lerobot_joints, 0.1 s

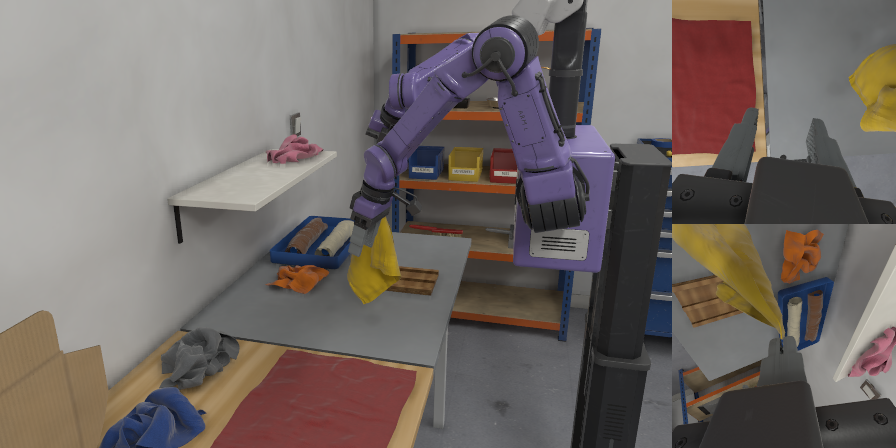R joints 158 8 51 103 -30 -91 -1, 473 -74 418, 41 -35 -84, 91 15 39, 1. L joints 166 7 17 126 -14 -31 27, 455 150 271, 28 -9 -95, -23 -97 3, 50. Torso joints 805. Base. Camera 148 1323 732, 28 -90 -32, -96 -29 -3
{"right_j1.pos": 157.7, "right_j2.pos": 8.2, "right_j3.pos": 51.1, "right_j4.pos": 103.1, "right_j5.pos": -30.1, "right_j6.pos": -91.5, "right_j7.pos": -1.2, "right_grip.pos": 1, "left_j1.pos": 165.7, "left_j2.pos": 7.5, "left_j3.pos": 17.1, "left_j4.pos": 126.0, "left_j5.pos": -14.4, "left_j6.pos": -30.5, "left_j7.pos": 26.7, "left_grip.pos": 53, "t1.pos": 805.2, "forward.pos": 0.0, "left.pos": 0.0, "turn_left.pos": 0.0}

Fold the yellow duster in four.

{"right_j1.pos": 157.6, "right_j2.pos": 5.8, "right_j3.pos": 50.9, "right_j4.pos": 101.5, "right_j5.pos": -29.0, "right_j6.pos": -93.5, "right_j7.pos": -1.2, "right_grip.pos": 3, "left_j1.pos": 166.0, "left_j2.pos": 11.4, "left_j3.pos": 15.8, "left_j4.pos": 127.9, "left_j5.pos": -19.4, "left_j6.pos": -27.5, "left_j7.pos": 20.0, "left_grip.pos": 53, "t1.pos": 805.2, "forward.pos": -0.1, "left.pos": 0.0, "turn_left.pos": 0.0}
